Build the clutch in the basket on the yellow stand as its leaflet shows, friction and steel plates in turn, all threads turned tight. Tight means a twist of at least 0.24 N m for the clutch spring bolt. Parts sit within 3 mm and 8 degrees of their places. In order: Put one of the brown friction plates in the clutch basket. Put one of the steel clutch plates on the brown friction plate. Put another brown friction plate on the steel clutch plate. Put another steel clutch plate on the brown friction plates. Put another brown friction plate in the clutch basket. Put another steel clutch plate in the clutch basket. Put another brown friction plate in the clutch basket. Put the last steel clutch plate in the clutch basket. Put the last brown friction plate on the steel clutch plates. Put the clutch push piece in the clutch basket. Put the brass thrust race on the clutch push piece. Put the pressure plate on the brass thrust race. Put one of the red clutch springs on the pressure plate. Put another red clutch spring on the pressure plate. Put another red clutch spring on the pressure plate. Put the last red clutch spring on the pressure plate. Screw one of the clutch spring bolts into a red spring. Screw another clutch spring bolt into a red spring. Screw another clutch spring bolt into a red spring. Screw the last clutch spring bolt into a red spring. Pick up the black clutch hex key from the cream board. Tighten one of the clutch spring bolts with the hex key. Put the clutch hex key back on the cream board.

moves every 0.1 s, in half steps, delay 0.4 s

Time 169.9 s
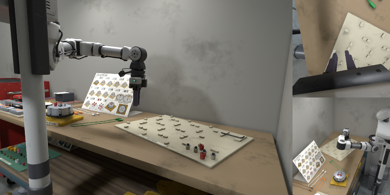C509 R493544463500600500517500599024e406478495

R585500436502494499500
R585500434501496497500
R585500436499496498500
R585500436499496498500
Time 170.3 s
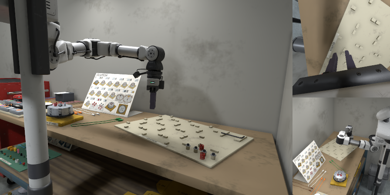C509 R512544449500600500513500599024e430478493

R584504436499496498500
R584510436500496500500
R580526440502494499500
R574544444501494497500
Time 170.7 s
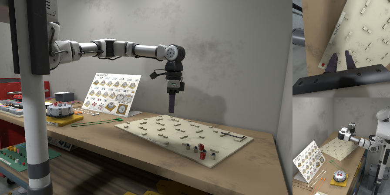C509 R530544435500600500509500600024e452478484

R559564456499496498500
R542574468499496498500
R523568486
R507550495
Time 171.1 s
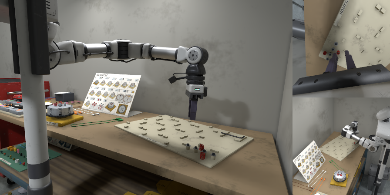C509 R546547423499600500506500600024e471481472

R501526502
hold
hold
hold
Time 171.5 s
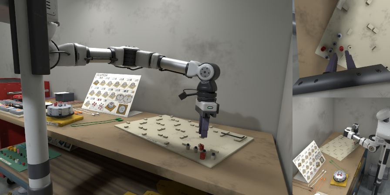C509 R556562416500600500503500600024e481489463

hold
R500514500
R498530501
R499532503500498500500
R501526502
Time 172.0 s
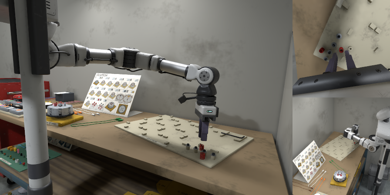C509 R556564416500600500503500600024e481491463

R500520500
R499516498
R500510500
hold
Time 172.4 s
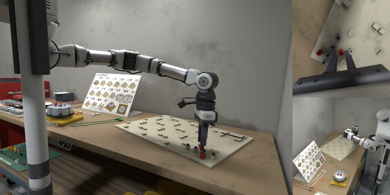C509 R556570416500600500502500600024e481493463

hold
R498500501500500500495
hold
R500500500
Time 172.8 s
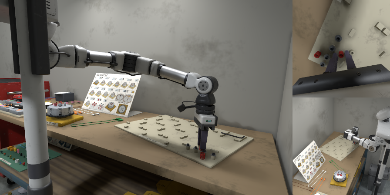C509 R556573416500600500502500600024e481495463

hold
R500500500500500500495
hold
R500500500500500500495
hold
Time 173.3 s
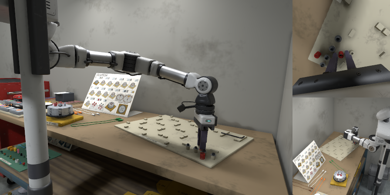C509 R556573416500600500502500600024e481495463

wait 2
R500478500
R498454501
R491426505500502500500
R481410513498504501500
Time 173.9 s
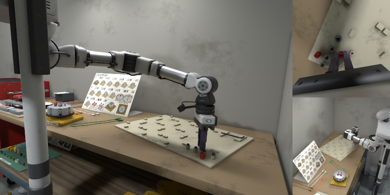C509 R556573416500600500502500600016e481495463

R464408525498506501500
R449418537e452462545
R436434548500504500500
R426452556501506502500
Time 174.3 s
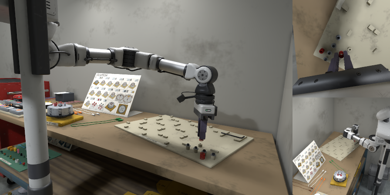C509 R555561417501600500503500600016e480490464

R420470560501506502500
R416486564499504503500
R415496566498504501500
R415500566499506503500
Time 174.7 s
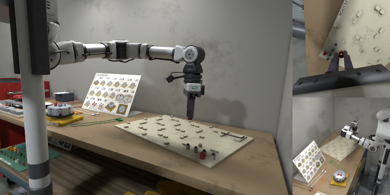C509 R543545426502600500507500600016e469481474

R415500566501506502500
R415500566501504502500
R415500566500504500500
R415500564498506501500
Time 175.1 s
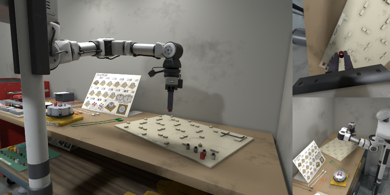C509 R524542439501600499511501599016e450477486

R415500564e393510515
R415500564501504502500
R414500562501506502500
R411500561500506500500
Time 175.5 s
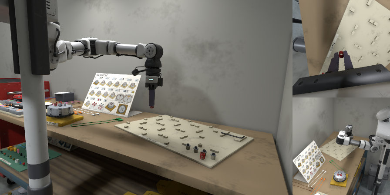C509 R506541454501600499515500599016e428477493

R410500557500504500500
R409500555501504502500
R409500555501506502500
R408500552500506500500
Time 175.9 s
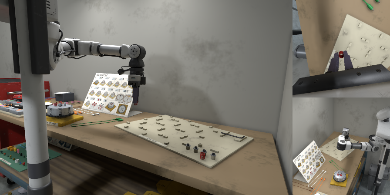C509 R487541467501600499519501598016e404478494

R405500549500504500500e399514455
R403500545500504500500e404516449
R403500543501506502500
R401500539501506502500
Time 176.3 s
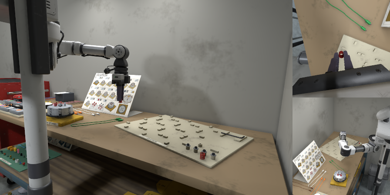C509 R467542479501600500522500597016e380479489

R399502534500504500500
R398500530500504500500
R396500524498506501500
R395500520
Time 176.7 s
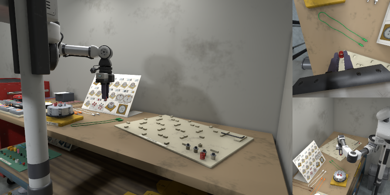C509 R445541489501600500526500596016e358481478

R395500516501504502500
R394500512501506502500e448514419
R394500506500506500500
R394502501500504500500
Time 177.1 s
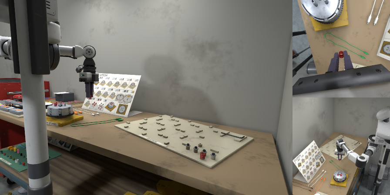C509 R422542495501600499530501595016e341483462

R403506496501504502500
R421512494501504502500
R454520495
R482522498
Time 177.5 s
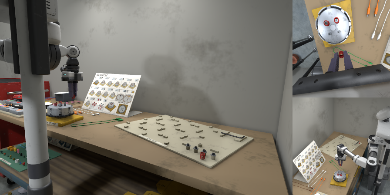C509 R399542496501600499533500594016e329486444

R496514501
R500506500
hold
hold
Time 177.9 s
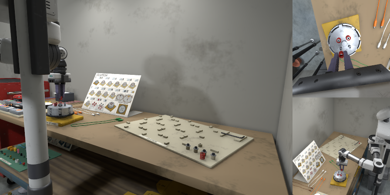C509 R385544495500600500535500594016e324488430

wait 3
R498506501
R496512501502500499500
R498518501
R500522500
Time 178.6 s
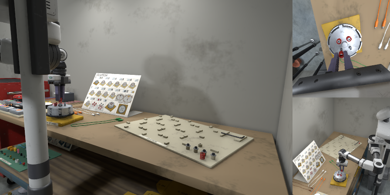C509 R385546495500600500535500594016e324489429

R500524500
R500522500500502500510
R500514500500502500506
R500506500500500500500
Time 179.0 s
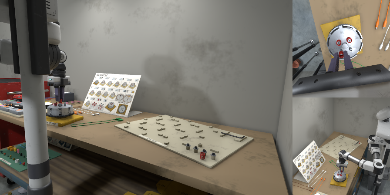C509 R384549495500600501535499594016e324490429

R500500500
hold
hold
hold
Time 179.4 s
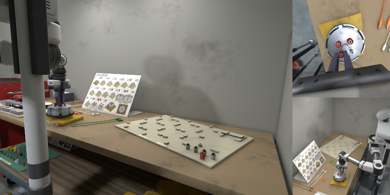C509 R384553495500600500536499593016e324493429

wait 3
R500476500
R507454502500498500500
R541456502500492500500
R579472506500488500503
R602486506500486500500
